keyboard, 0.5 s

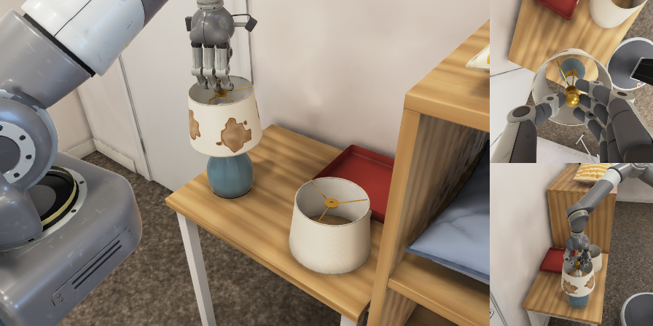R -95 447 963, 0 100 1, -30 1 -96, 22, tips 0 -22 175, 30 15 176, 0 23 178, -30 15 177. Camera 786, -4 59 80, 100 7 0

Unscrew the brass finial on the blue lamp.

> z9 thumb 0 -14 3 index 0 3 0 middle 0 15 3 ring 0 3 0
